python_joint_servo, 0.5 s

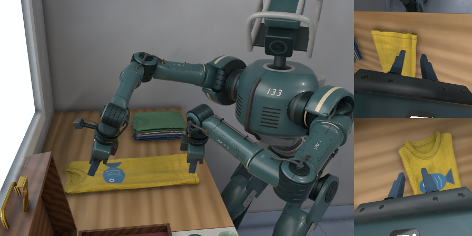R joints 105 22 -114 71 -94 88 79, 597 -223 94, 17 -40 -90, -56 -79 24, 39. L joints 79 19 -75 107 95 -85 46, 345 -48 96, -19 -33 -92, 61 69 -38, 35. Torso joints 255. Base. Camera 1071 750 716, -58 -71 -40, -78 63 2
right.servo_j([1.833, 0.391, -1.992, 1.244, -1.649, 1.527, 1.383])
right.gripper.move(0.039)
left.servo_j([1.372, 0.326, -1.301, 1.869, 1.664, -1.491, 0.810])
left.gripper.move(0.035)
torso.move(0.255)
base.move(0.000, 0.000, 0.000)

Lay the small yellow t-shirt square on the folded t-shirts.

right.servo_j([1.880, 0.645, -1.950, 1.524, -1.589, 1.487, 1.612])
right.gripper.move(0.045)
left.servo_j([1.397, 0.269, -1.308, 1.786, 1.647, -1.537, 0.486])
left.gripper.move(0.040)
